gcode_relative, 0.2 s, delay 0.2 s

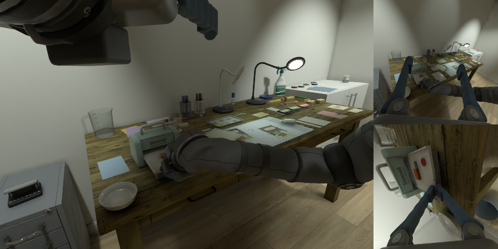R 653 -250 809, 72 -29 -64, -59 24 -77, 0. L 438 -52 1204, 53 -85 -7, -85 -53 0, 124. Camera 251 123 1172, 59 -73 -35, -79 -61 -5

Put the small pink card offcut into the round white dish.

T1 G91 G1 X-0.3 Y1.0 Z16.1 A0.3 B1.7 C1.6 S0.0
